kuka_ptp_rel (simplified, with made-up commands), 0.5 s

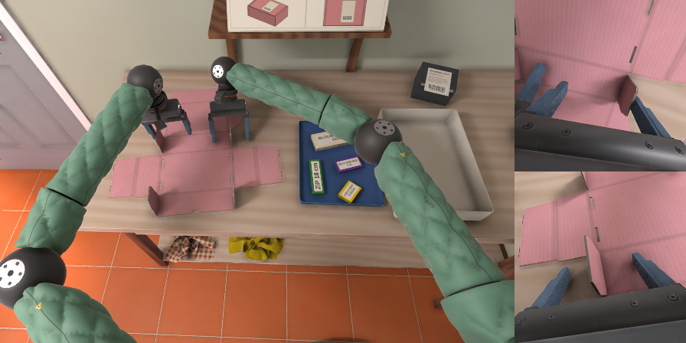R joints 87 8 -87 49 123 -112 62, 887 56 17, -65 18 -74, 25 97 2, 100. L joints 95 37 -88 78 96 -93 27, 929 231 73, -1 -6 -100, 25 97 -6, 100. Torso joints 452. Base. Camera 245 155 856, 50 -14 -86, -33 -94 -3

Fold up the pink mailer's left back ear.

R: PTP_REL {A1 0.07, A2 -0.04, A3 0.02, A4 -0.03, A5 0.03, A6 -0.06, A7 0.05}
R: GRIP(100.0)
L: PTP_REL {A1 -1.22, A2 -1.81, A3 -1.10, A4 2.29, A5 -0.50, A6 2.38, A7 3.88}
L: GRIP(100.0)
SET_torso({t1 -1.3})
